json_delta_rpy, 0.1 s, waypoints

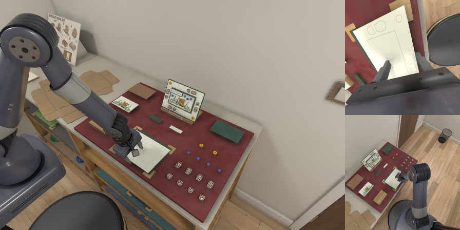R 384 -246 44, 21 -1 -98, -98 1 -21, 70. Base. Camera 68 -686 764, 58 43 -69, 58 -81 -1

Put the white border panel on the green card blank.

{"arm": {"position": {"x": -0.3, "y": 0.5, "z": -1.5}, "rotation": {"roll": 0.0, "pitch": 1.8, "yaw": -0.1}}}
